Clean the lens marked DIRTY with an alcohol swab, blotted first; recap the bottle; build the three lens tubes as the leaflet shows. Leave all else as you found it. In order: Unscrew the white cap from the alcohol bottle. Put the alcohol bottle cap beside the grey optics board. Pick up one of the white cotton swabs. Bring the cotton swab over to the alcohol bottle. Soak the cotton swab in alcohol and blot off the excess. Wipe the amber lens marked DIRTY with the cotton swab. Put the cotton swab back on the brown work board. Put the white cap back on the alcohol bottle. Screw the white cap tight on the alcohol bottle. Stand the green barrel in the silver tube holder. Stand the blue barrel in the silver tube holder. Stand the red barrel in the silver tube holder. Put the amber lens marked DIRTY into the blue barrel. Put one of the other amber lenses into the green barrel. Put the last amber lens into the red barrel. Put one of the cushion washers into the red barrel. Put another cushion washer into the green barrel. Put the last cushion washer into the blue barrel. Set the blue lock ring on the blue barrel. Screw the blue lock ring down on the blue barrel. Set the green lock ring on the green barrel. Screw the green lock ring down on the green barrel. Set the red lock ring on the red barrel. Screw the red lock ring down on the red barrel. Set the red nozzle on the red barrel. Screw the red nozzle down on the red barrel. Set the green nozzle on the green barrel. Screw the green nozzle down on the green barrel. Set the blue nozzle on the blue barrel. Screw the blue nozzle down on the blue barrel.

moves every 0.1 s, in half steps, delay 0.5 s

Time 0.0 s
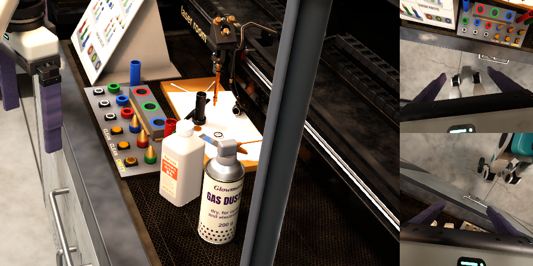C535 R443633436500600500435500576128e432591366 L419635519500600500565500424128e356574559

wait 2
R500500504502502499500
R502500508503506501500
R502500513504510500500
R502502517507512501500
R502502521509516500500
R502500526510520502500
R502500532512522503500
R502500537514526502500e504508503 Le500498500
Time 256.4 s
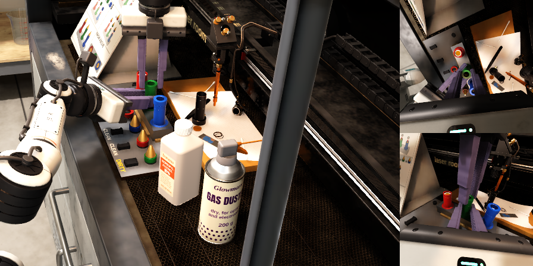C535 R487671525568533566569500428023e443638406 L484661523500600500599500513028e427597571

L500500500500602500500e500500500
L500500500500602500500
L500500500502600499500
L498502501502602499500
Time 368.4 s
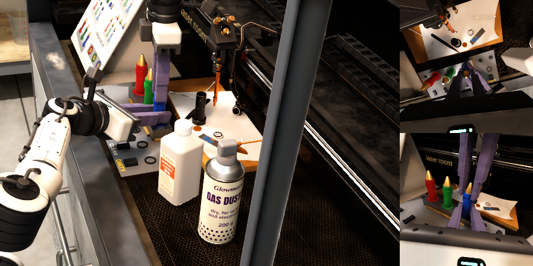C535 R492671510568533566569500428023e446636391 L489658508500600499511499401024e436590560

hold
hold
L500500500500494500500
L502500499500470500500e499490498
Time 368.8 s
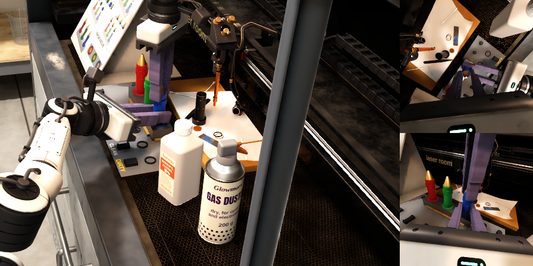C535 R492671510568533566569500428023e446636391 L489659508500600500455499411024e436592561

L502500499500438500500
L502498499500412500500
L500500500500394500500
L500500500500388500500e499490498
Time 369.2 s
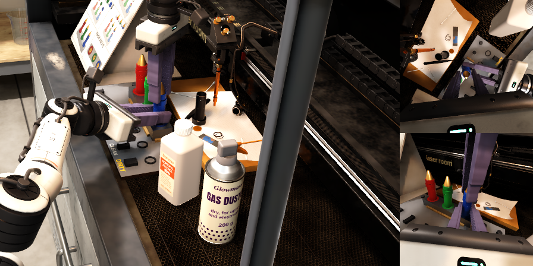C535 R492671510568532566570500428023e446636391 L489659508500600500454500411033e436592561

L500500500500386500500
L500498500500386500500
L500500500500386500500e500490496
L500500500500386500500
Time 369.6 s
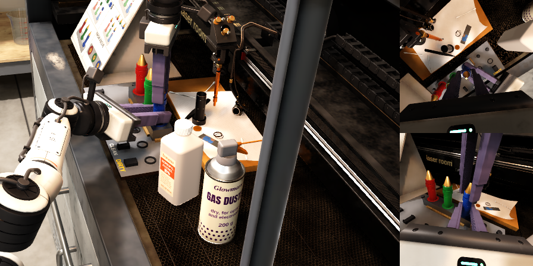C535 R492671510568532566570500428023e446636391 L490659508500600500495500400033e436590560

L500500500500386500500
L500500500498386501500e497488499
L500500500498386501500
L500500500500386500500
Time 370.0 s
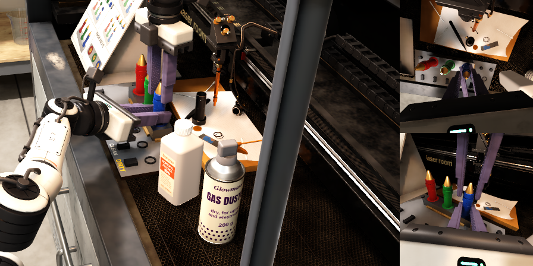C535 R492671510568532566570500428023e446636391 L490659508500600500572500431033e436589560

L500500500500386500500
L500500500500386500500e496486497
L500500500500386500500
L500500500502386499500
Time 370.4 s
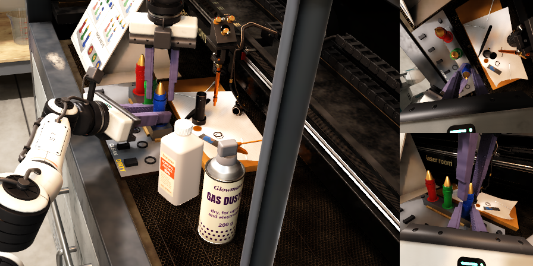C535 R492671510568532566570500428023e446636391 L490659508499600500599501510033e436586559

L500500500500386500500
L500498500500388500500e497482495
L500500500500388500500
L500500500500386500500
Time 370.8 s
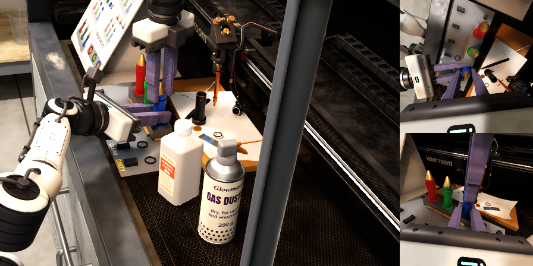C535 R492671510568532566570500428023e446636391 L490659508499600500556501583033e435584559

L500500500500388500500
L500500500500402500500e498484492
L500500500500424500482
L500500500500456500500
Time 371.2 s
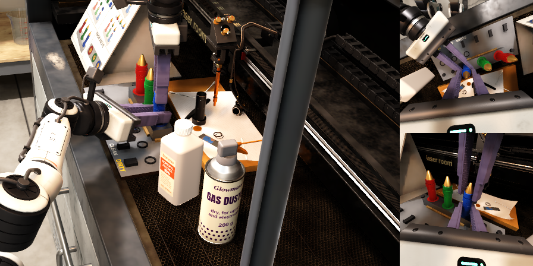C535 R492671510568533566570500428023e446636391 L490659508500600500474500597033e435581558

L500500500
hold
hold
hold
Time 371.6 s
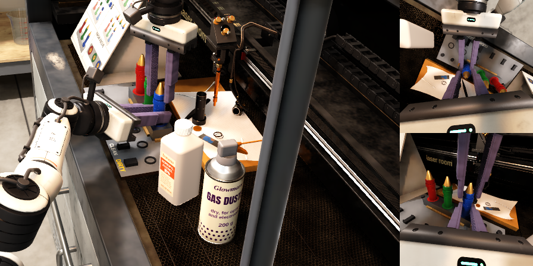C535 R492671510568532566570500428023e446636391 L490659508500600500412500547033e434578557

hold
hold
L500500500500532500500
L500498500500566500500
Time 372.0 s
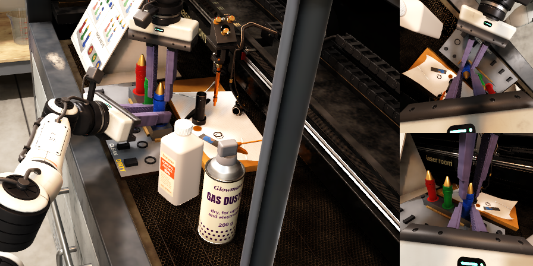C535 R492671510568532566570500428023e446636391 L490659508500600500404500529024e434577556

L500498500500590500500
L500498500500604500500
L500500500500612500500e502510504
L500500500500614500500
L500500500500614500500
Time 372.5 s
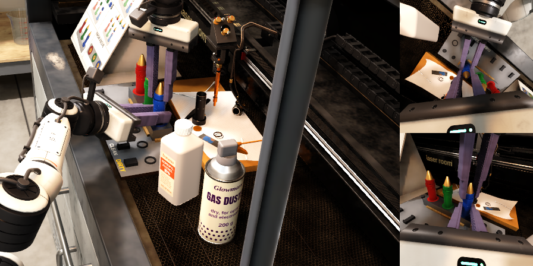C535 R492671510568532566570500428023e446636391 L490659508500600500411500545024e434578557

L500500500500614500500
L500500500500614500500e501508502
L500498500502614499500
L500498500502614499500
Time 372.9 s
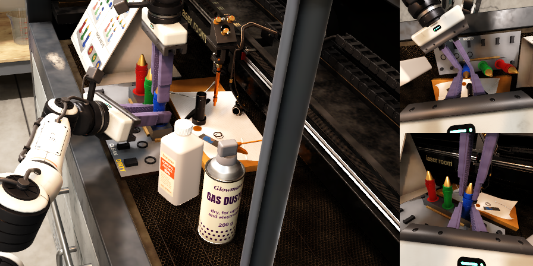C535 R492671510568532566569500428023e446636391 L490659508500600500470500595024e435581558

L501500502500614500500
L501500502499614498500e500508504
L501500502499612498500
L500500500502614499500
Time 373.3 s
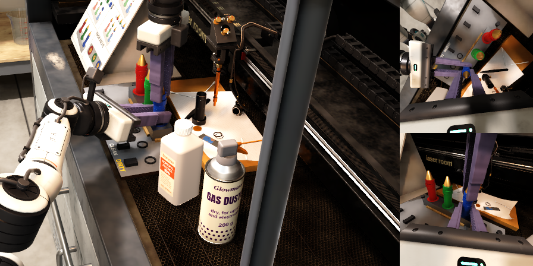C535 R492671510568532566569500428023e446636391 L490659507500600499553501585024e435584559

L500500500502614499500
L500498500500614500500e501506502
L500498500500614500500
L500500500500614500500
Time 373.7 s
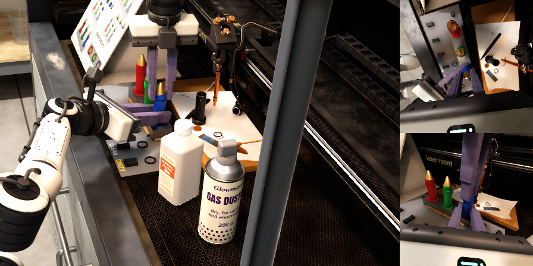C535 R492670510568532566570500428023e446636391 L490659508500600499599500515024e435586559

L500500500500614500500
L500500500500614500500e500502500
L500498500499612498500
L500498500499598498500
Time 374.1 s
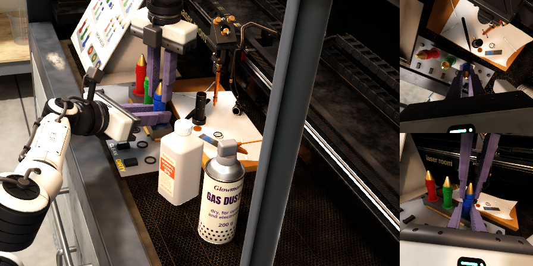C535 R492670510568533566569500428023e446636391 L490659508500600500576500435024e436588560

L500500500502576499510
L500500500502544499509
hold
hold
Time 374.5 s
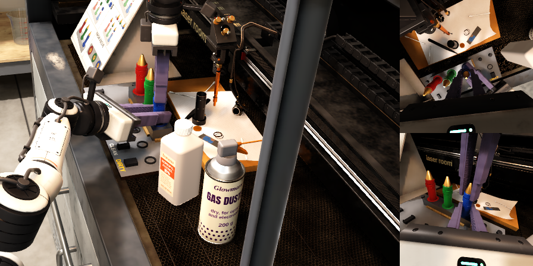C535 R492671510568532566569500428023e446636391 L490659508500600500500500400024e436590560

L500500500500494500500
L500500500500468500500
L500500500500438500500
L500500500500412500500e497488499
